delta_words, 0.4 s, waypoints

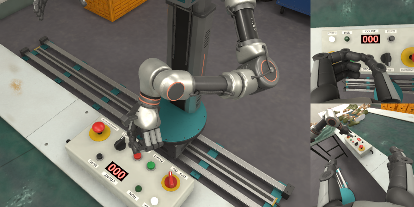R -316 548 919, 27 44 -86, -96 8 -26, 126, tips 0 -75 145, 23 74 147, 0 74 147, -23 74 147. L -65 766 511, -26 88 -40, -72 10 69, 0, tips 0 0 145, 23 -11 108, 0 -11 108, -23 -11 108. Camera 920, -1 74 67, 100 1 0

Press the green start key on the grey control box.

R right 0 tipaway 0 L right 42 down 24 near 8 tipaway 1 ccw 8 tipleft 1t500500500i500500500m500500500r500500500
